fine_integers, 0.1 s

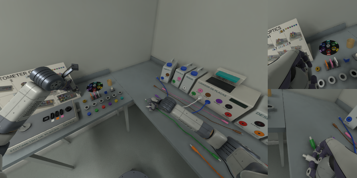R 544 -124 -2, 2 29 -96, 100 -7 0, 0, tips 18 36 105, 18 59 108, 7 44 64, -10 41 57, -22 41 52. L 532 343 197, 20 -22 -96, -75 -67 0, 13, tips 17 -27 106, 17 -67 108, 7 -44 74, -10 -40 66, -21 -39 59. Base. Head 0 43. Camera 132 0 581, 73 0 -68, 0 -100 0
54415,-12426,-241,-21382,-19985,-3171,0,1836,3632,10539,1822,5874,10790,651,4370,6417,-957,4092,5725,-2159,4089,5220,53153,34253,19676,27338,-12226,4090,1275,1699,-2747,10614,1725,-6672,10780,656,-4372,7393,-1020,-4018,6601,-2149,-3902,5945,0,0,0,-2,7496

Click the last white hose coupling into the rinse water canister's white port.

54516,-12567,743,-21655,-19563,-3104,0,2270,6391,8375,2625,2855,8288,651,4469,6266,-1010,4149,5667,-2155,4179,5048,53205,34239,19652,27339,-12226,4081,1280,1698,-2730,10675,1712,-6693,10747,655,-4380,7378,-1025,-4009,6576,-2074,-3923,5884,-11,-2,-2,2,7496
